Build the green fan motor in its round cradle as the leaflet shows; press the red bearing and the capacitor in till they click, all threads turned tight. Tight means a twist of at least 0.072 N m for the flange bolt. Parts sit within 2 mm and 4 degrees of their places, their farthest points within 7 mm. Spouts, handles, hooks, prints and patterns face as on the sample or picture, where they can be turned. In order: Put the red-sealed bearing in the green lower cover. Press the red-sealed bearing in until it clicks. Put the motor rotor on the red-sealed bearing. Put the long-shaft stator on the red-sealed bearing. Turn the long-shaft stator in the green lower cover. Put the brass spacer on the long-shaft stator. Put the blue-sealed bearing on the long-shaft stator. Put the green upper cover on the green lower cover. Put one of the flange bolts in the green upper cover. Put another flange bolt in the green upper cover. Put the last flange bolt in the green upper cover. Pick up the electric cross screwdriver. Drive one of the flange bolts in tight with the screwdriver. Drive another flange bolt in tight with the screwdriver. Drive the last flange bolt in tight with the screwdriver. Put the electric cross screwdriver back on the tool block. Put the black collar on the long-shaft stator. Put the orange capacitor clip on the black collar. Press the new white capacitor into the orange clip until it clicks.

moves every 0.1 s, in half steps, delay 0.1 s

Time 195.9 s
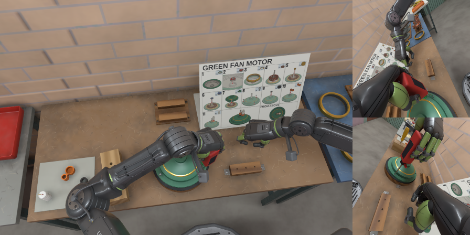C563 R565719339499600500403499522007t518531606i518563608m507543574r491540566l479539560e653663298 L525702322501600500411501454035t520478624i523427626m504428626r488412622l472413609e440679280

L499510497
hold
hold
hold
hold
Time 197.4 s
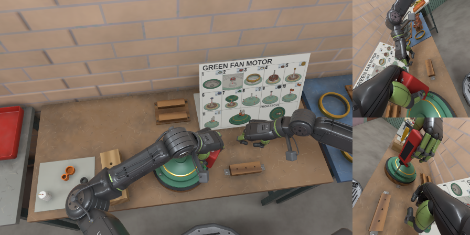C563 R565719339499600500403499522007t518531606i518563608m507543574r491540566l479539560e653663298 L525703322501600500412501452030t537476622i520427625m503436623r488412622l472413609e440679279

L500500500500476500500
L499498502500468500500
L500498504500466500500
L500498504501466498500
L500496504503466499500m501508497
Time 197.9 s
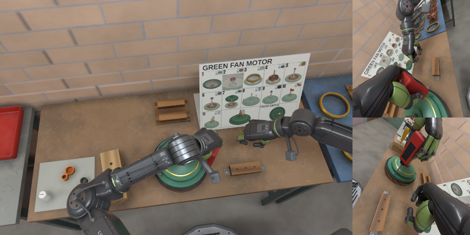C563 R565719339499600500403500522007t518531606i518563608m507543574r491540566l479539560e653663298 L524703323500600499428499430034t527477624i522426625m503431625r488412622l472413609e441680280

L498492504503466499500t493460483m501510496
L498486504504468497500t496460483i498529490
L499486502504480497500t500459482m500513495
Lt503459482m500515495
Lt506459482
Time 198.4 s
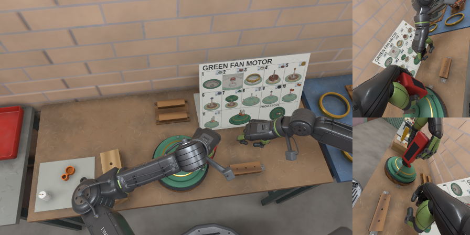C563 R565719339499600500403500522007t518531606i518563608m507543574r491540566l479539560e653663298 L524701324500600499448499415035t518477624i524426625m503427625r488412622l472413609e443680282

hold
L499494497
L499486497
L499474497
L498468499500508500500
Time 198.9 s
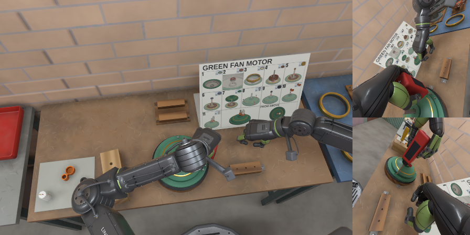C563 R565719339499600500403499522007t518531606i518563608m507543574r491540566l479539560e653663298 L524700324500600500448500415035t522477624i523426625m503428625r488412622l472413609e443680282

L496464503500516500500
L486460513500524500500
L478456525500532500500
L468466535499536502500
L464476542499536502500
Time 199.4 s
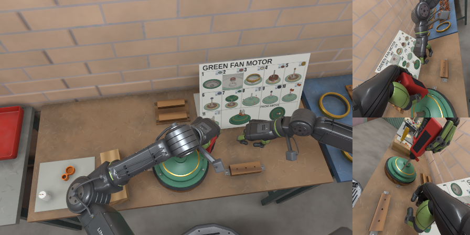C563 R565719339499600500403499522007t518531606i518563608m507543574r491540566l479539560e653663298 L521690328500600500431500427035t522477624i523426625m503429625r488412622l472413609e442674283

L462488548500536500500
L461496549500538500500
L460500547500538500500
L462500548500538500500
L462504548500538500500
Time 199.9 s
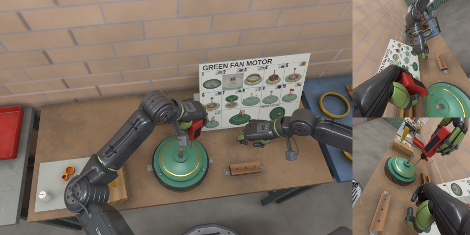C563 R565719339499600500403500522007t518531606i518563608m507543574r491540566l479539560e653663298 L510689342501600500411500455035t522477624i523426625m503429625r488412622l472413609e441672284

L462508546500538500500
L467510541501534503500
L471510534501528503500
L481514519500520500500
L492518507500512500500
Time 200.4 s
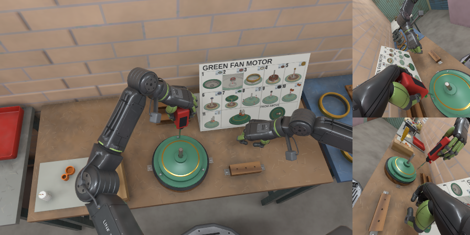C563 R565719339499600500403500522007t518531606i518563608m507543574r491540566l479539560e653663298 L501692354500600499401500483035t522477624i523426625m503429625r488412622l472413609e448669289

L497516501502506501500
L498512499
hold
L499500497
hold
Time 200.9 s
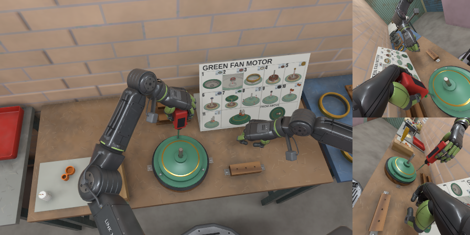C563 R565719339499600500403500522007t518531606i518563608m507543574r491540566l479539560e653663297 L500696355500600500401500487035t522477624i523426625m503429625r488412622l472413609e449671290

hold
L496504498504500497500
L492510498505500496500
L490510497505500496500
L492506498505500496500
L496502498504500497500
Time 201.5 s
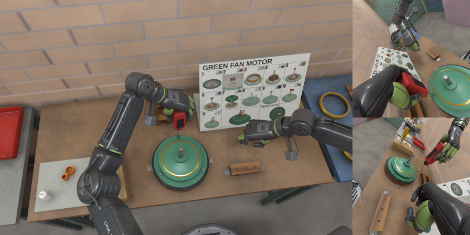C563 R565719339499600500403499522007t518531606i518563608m507543574r491540566l479539560e653663298 L499699355502600503401502487035t522477624i523426625m503429625r488412622l472413609e448673288

hold
hold
hold
hold
L499498497
L499502497
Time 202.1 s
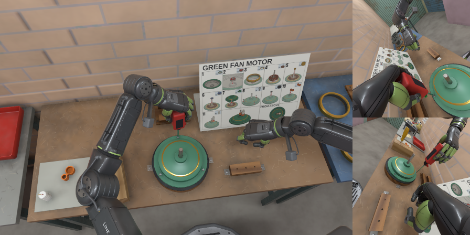C563 R565719339499600500403500522007t518531606i518563608m507543574r491540566l479539560e653663298 L499700355503600504401504487035t522477624i523426625m503429625r488412622l472413609e447674288

L499506497
L499508497
L499508497
L499510497
hold
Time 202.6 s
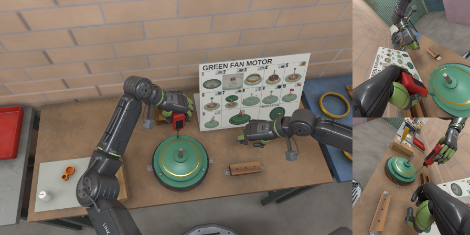C563 R565719339499600500403499522007t518531606i518563608m507543574r491540566l479539560e653663298 L499701355503600505401504487035t522477624i523426625m503429625r488412622l472413609e447674287

hold
hold
hold
hold
hold
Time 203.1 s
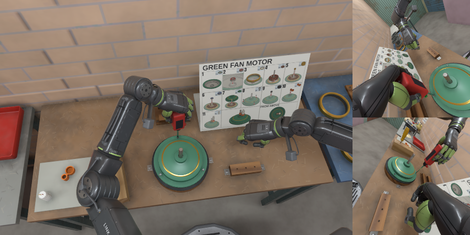C563 R565719339499600500403499522007t518531606i518563608m507543574r491540566l479539560e653663298 L499701355503600505401504487035t523477624i523426625m503429625r488412622l472413609e447675287

L497510496
hold
hold
L499510497
hold
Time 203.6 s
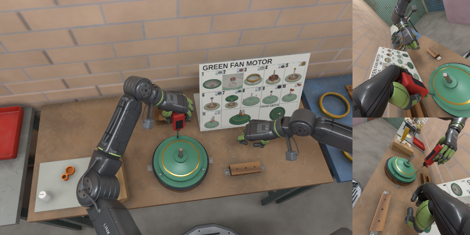C563 R565719339499600500403499522007t518531606i518563608m507543574r491540566l479539560e653663298 L498701355503600505401504487035t523477624i523426625m503429625r488412622l472413609e447675287

L500510496
hold
hold
L497510496
hold
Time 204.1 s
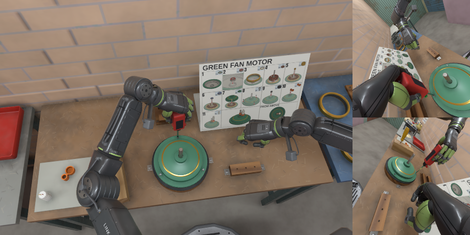C563 R565719339499600500403499522007t518531606i518563608m507543574r491540566l479539560e653663298 L499702355503600505401504487035t523477624i523426625m503429625r488412622l472413609e447675287

hold
L499512497
hold
hold
hold
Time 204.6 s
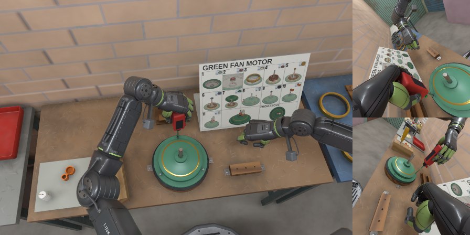C563 R565719339499600500403499522007t518531606i518563608m507543574r491540566l479539560e653663298 L499702355503600505401504487035t523477624i523426625m503429625r488412622l472413609e447675287

hold
hold
hold
hold
hold
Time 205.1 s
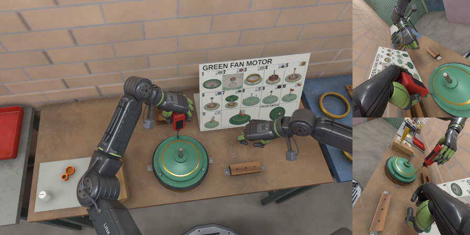C563 R565719339499600500403499522007t518531606i518563608m507543574r491540566l479539560e653663298 L499702355503600505401504487035t523477624i523426625m503429625r488412622l472413609e447675287

L497512496
hold
hold
hold
hold
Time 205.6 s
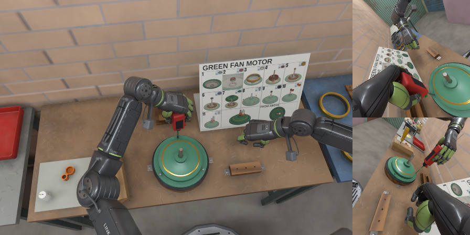C563 R565719339499600500403499522007t518531606i518563608m507543574r491540566l479539560e653663298 L499702355503600505401504487035t523477624i523426625m503429625r488412622l472413609e447675287

L500512496
hold
hold
L497512496
hold
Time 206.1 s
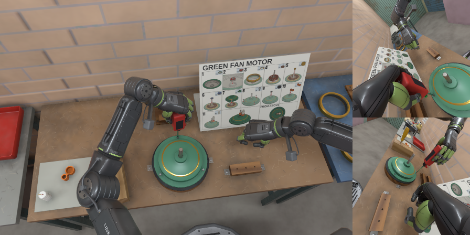C563 R565719339499600500403499522007t518531606i518563608m507543574r491540566l479539560e653663298 L499702355503600505401504487035t523477624i523426625m503429625r488412622l472413609e447675287

hold
hold
L499512497
hold
hold
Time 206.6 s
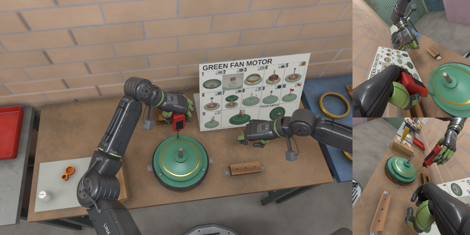C563 R565719339499600500403499522007t518531606i518563608m507543574r491540566l479539560e653663298 L499702355503600505401504487034t524477624i523426625m503430625r488412622l472413609e447675287

hold
hold
hold
hold
Lt493459483m501509497
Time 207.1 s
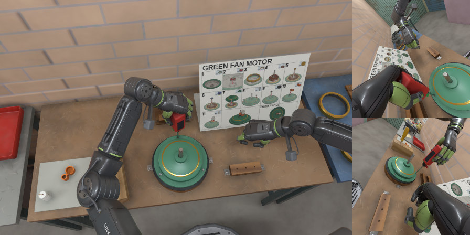C563 R565719339499600500403499522007t518531606i518563608m507543574r491540566l479539560e653663298 L499703356503600505401504486032t532476623i521426625m503433624r488412622l472413609e447675287

Lt489460484m501507498
Lt485462485i500527491m500504499
Lt482464486m500502499
Lt481465487i501526492
hold
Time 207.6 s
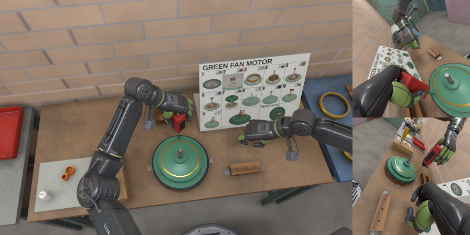C563 R565719339499600500403499522007t518531606i518563608m507543574r491540566l479539560e653663298 L499703355504600504401504485029t537475622i519426625m503435624r488412622l472413609e447675287

L497504496502492501500
L496500498502480501500e484502487
L498500499502474501500
L500498500502472501500
L500498500502472501500
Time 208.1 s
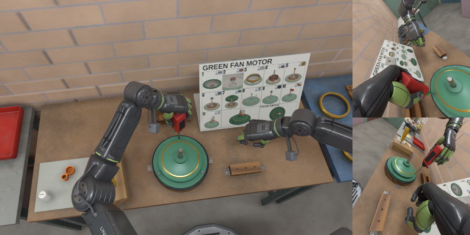C563 R565719339499600500403499522007t518531606i518563608m507543574r491540566l479539560e653663298 L499702355503600505405504469032t531476624i521425625m502432624r488412622l472413609e444676285

L499498502502470501500
L499492502502470501500t492463485m501508497
L500488500500474500500t495463485m501510497
L501488498501484498500t498462484m501511496
Lt501462484i498528491m501512496
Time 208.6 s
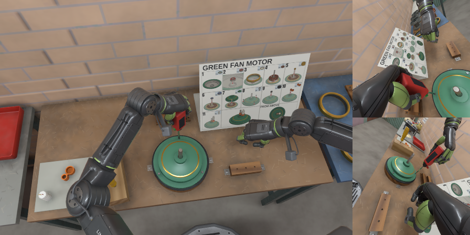C563 R564719339499600500403500522007t518531606i518563608m507543574r491540566l479539560e653663298 L498702356501600504416503445035t522477624i523425625m503428626r488412622l472413609e441677282

hold
hold
L497482496
L492468494
L470464484502506501500
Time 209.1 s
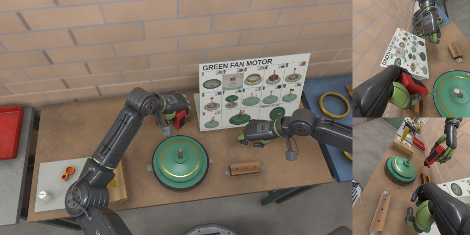C563 R565719339499600500403500522007t518531606i518563608m507543574r491540566l479539560e653662298 L498699356501600505417504445035t523476624i522425625m503428625r488412622l472413609e441676281

L443470470500510500500e467482476
L420476458500512500500e455484461
L407478454500514500500e453484453
L402480451499516502500
L400480450499516502500
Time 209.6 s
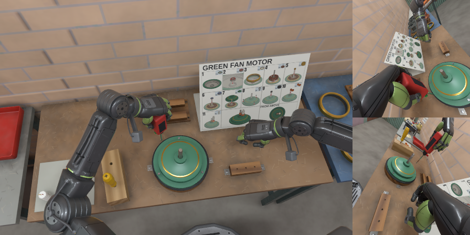C563 R564719339499600500403500522007t518531606i518563608m507543574r491540566l479539560e653663298 L479693347501600506412504453035t523476624i522425625m503429625r488412622l472413609e431672273

L402482451498516499500
L402484451498516499500
L402486451499514502500
L403486452499514502500
L410488455499514502500
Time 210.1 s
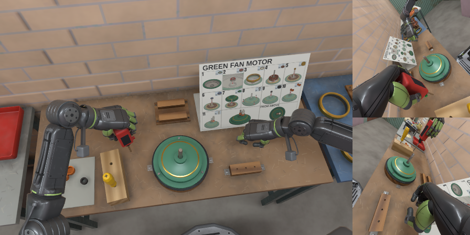C563 R564719339499600500403500522007t518531606i518563608m507543574r491540566l479539560e653663298 L452689334502600506406503466035t523476624i522425625m503429625r488412622l472413609e421669259

L422492459497512501500
L447502472498510499500
L469510482500506500500
L489512492
L499510497499500502500
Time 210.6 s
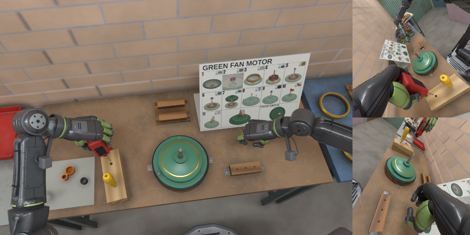C563 R564719339500600500403500522007t518531606i518563608m507543574r491540566l479539560e653663298 L436690326502600505403504475035t523476624i522425625m503429625r488412622l472413609e418667252

hold
L504498497
hold
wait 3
L505496498
L507494499
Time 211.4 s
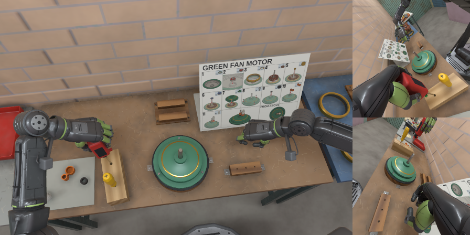C563 R564719339500600500403500522007t518531606i518563608m507543574r491540566l479539560e653663298 L436692326502600505403503475035t523476624i522425625m503429625r488412622l472413609e418667251

hold
hold
hold
L501506494502500501500
L500516491
L499518493502500501500
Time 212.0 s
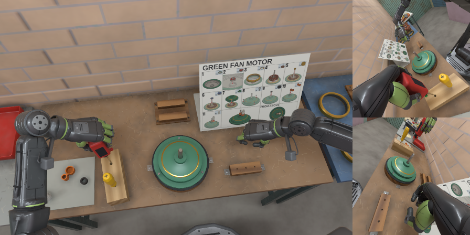C563 R564719339500600500403500522007t518531606i518563608m507543574r491540566l479539560e653663298 L437692326501600505403503475035t523476624i522425625m503429625r488412622l472413609e418667251

L502516496
L504514497
L504516497
L501524498e498500495
L501534498
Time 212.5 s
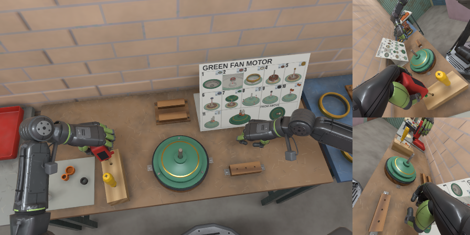C563 R564719339500600500403500522007t518531606i518563608m507543574r491540566l479539560e653663298 L436698325501600506403503475035t523476624i522425625m503429625r488412622l472413609e417669249

L502540496
L504540497
L504530497
L503518499
L503510499
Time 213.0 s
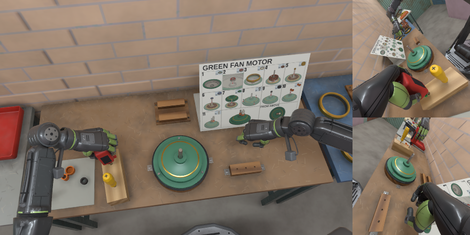C563 R564719339500600500403500522007t518531606i518563608m507543574r491540566l479539560e653663298 L436709325501600506403502474035t523476624i522425625m503429625r488412622l472413609e417671247

L504506497
L504502497
hold
hold
L501498498t500480494i499515497m500506498
Lt500499500i500501500m500501500
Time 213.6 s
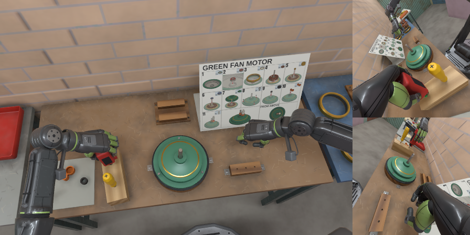C563 R564719339500600500403500522007t518531606i518563608m507543574r491540566l479539560e653663298 L436711325501600506403502474035t523476624i522425625m503429625r488412622l472413609e417672247

Lt500502500i500498500m500498500r500498500l500498500
Lt500503500i500496500m500495500r500495500
Lt498511500i500490500m500489500r500489500l500493497
Lt494516500i500485500m501487500r500489500l500491496
Lt493511500i500491500m501491500r500495500l500494498
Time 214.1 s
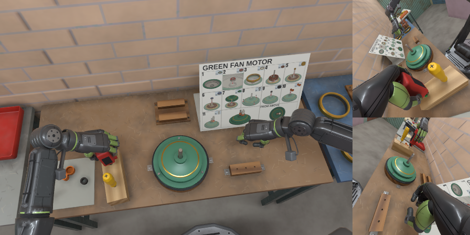C563 R564719339500600500403500522007t518531606i518563608m507543574r491540566l479539560e653663298 L436711325501600506403502474045t523482624i522420625m502423625r488407622l472410609e417672247

L504498497t494504500i499500500m501496500r500503500l500498499
Lr500508500l500503501
Lr500509500l500507502
Lr500509500
L501498498
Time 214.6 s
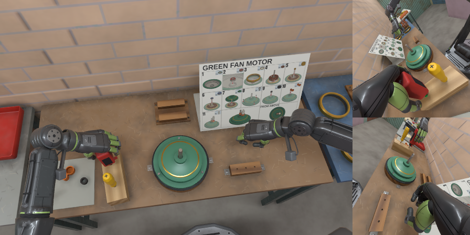C563 R564719339500600500403500522007t518531606i518563608m507543574r491540566l479539560e653663298 L436712325501600506403502474063t516492625i521414626m503414625r488408622l472409608e417672247

Lt499500500
hold
L503488499
L501474498
L501458498
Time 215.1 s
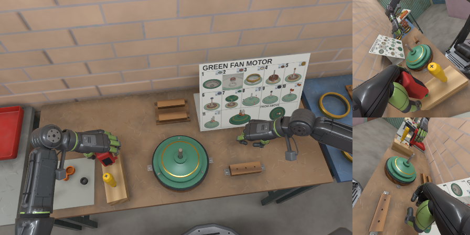C563 R564719339500600500403500522007t518531606i518563608m507543574r491540566l479539560e653663298 L436711325501600506403502474063t515492625i521415626m503414625r488414622l472412609e417672247

L502448496
L502444496
L501444498
L503452499
L503464499
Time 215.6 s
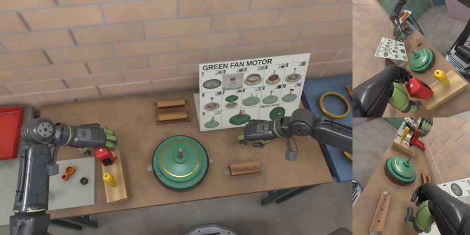C563 R564719339500600500403500522007t518531606i518563608m507543574r491540566l479539560e653663298 L436698325501600506403503475063t515492625i521415626m503414625r488414622l472412609e417669248

L501474498
L501480498
L502488496
hold
hold
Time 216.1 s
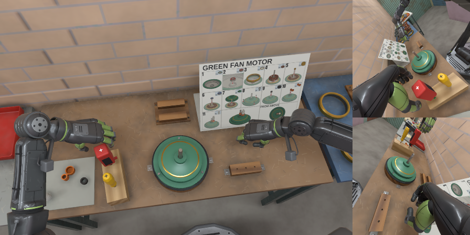C563 R564719339500600500403500522007t518531606i518563608m507543574r490540566l479539560e653663298 L436692325501600506403503475063t515492625i521415626m503414625r488414622l472412609e417667250

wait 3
Lt500502500i499497500m501505499r500502499
Lt500508501i498490501m501522490r500517495l501508501
Lt500515500i496484500m501535472r501539477l504531496
Lt500517499i495484498m502534457r502541458l507548474
Lt500512498i498490498m499518464r502525454l505539455
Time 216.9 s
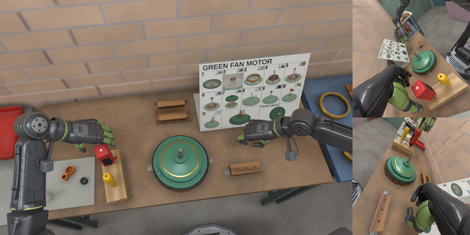C563 R564719339500600500403500522007t518531606i518563608m507543574r491540566l479539560e653663298 L436692325501600506403503475066t515503625i519402626m506443607r488444608l475433608e417667250

Lm501508477r501509471l502517460
Li498498499l500501478
Lm501501496r500500497l500499492
Li499500500r500500498l500500496
L501494494500498500500t500486502i500515502m500500499r500499496l501499497
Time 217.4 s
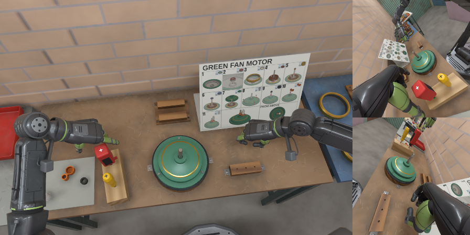C563 R564719339500600500403500522007t518531606i518563608m507543574r491540566l479539560e653663298 L436692325501600506403503475072t515512623i515394623m506456575r490460570l478462562e417667250

L499490481496494498500t500484501i500514502r500500497
L493494462492490498500t500486501i500514501
L481508441488482496500t500490500i500511500
L467524429485476494500t500487500i500511500
L449538433481474492500t500487500i500511500
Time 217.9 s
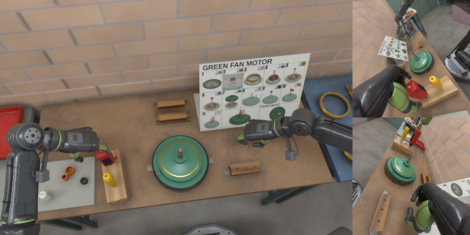C563 R564719339499600500403500522007t518531606i518563608m507543574r491540566l479539560e653663298 L433693315503600500407503464043t515494625i515414626m506456575r490460567l479461560e415665242

L437550451481474490500t500490500i500511500
L432562475481472490500t500499500i500504500
L433572494481472490500t501483497i501518497m500500498r500500498l500500498
L442578508483472489500t500498500i500502500m500500499r500500499l500501500e508528531
L451584513483472489500t500497499i500505499e513532540
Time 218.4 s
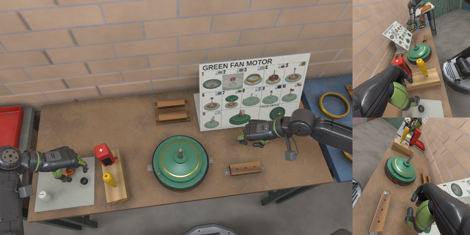C563 R564719339500600500403500522007t518531606i518563608m507543574r491540566l479539560e653663298 L416709307515598484419503441017t515476624i516432625m506456573r490460566l479461559e413665233

L461590514483474489500t499505501i499494501m500500501r500500501l500500501
L474590511486476488500t500502500
L486580509488476489500
L494566503490482493500t500501500
L497548501496488495500i500499500
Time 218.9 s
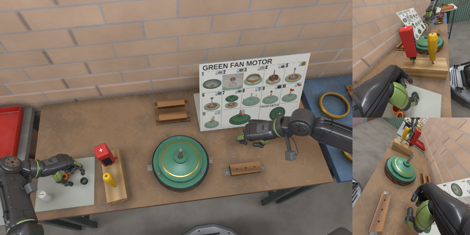C563 R564719339500600500403500522007t518531606i518563608m507543574r491540566l479539560e653663298 L408733309531592477436502423022t515479624i515427625m506456574r490460566l478461560e418675245

L501530498499492497500
L503518499
L503510499500500500500
hold
L503498499
